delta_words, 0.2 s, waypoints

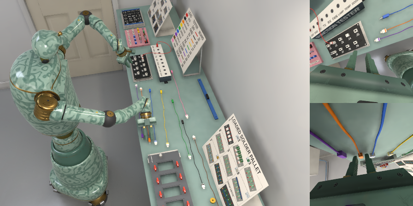R -104 1428 1054, 11 68 -73, 99 0 14, 22. L -236 1278 1573, 27 94 23, -42 33 -85, 26. Base. Camera 1448, -4 73 68, 100 5 0

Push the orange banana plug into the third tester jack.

R down 6 near 1 tipaway 0 L right 0 B500500500
